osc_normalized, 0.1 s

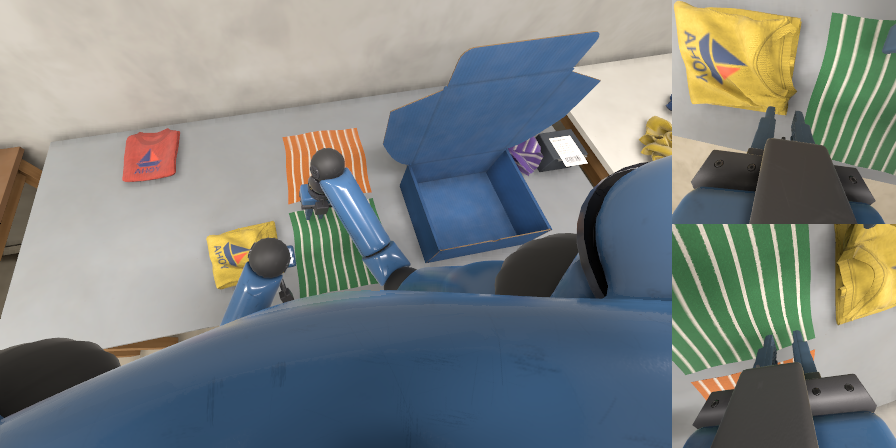R 439 -19 881, -1 21 -98, 1 98 21, 26. L 318 103 889, 28 10 -96, 2 -99 -10, 26. Base. Camera 88 -12 1594, 39 -8 -92, -20 -98 0

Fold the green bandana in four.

[-0.007, -0.019, 0.001, -0.003, -0.005, 0.002, 0.45, 0.004, 0.000, 0.003, 0.000, 0.000, 0.000, 0.45, 0.000, 0.000, 0.000]
